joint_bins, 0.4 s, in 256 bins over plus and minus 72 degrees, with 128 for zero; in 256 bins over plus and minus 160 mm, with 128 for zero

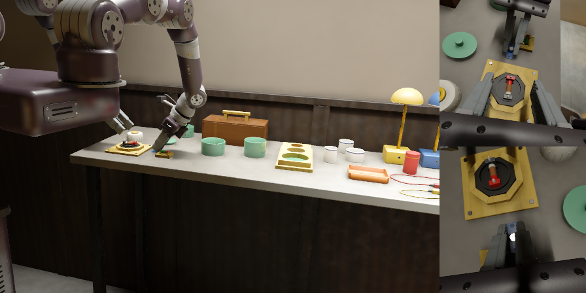R joints -3 68 11 79 56 43 32, 481 -38 21, -11 56 -82, 98 20 1, 13. L joints 7 20 85 52 77 49 32, 441 69 78, 20 -72 -67, -96 -27 1, 56. Torso joints 815. Base. Camera -498 -764 379, 86 43 -28, 46 -89 4

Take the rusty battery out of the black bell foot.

128 126 128 130 127 128 129 69 128 131 128 126 129 128 127 153 128 128 128 128
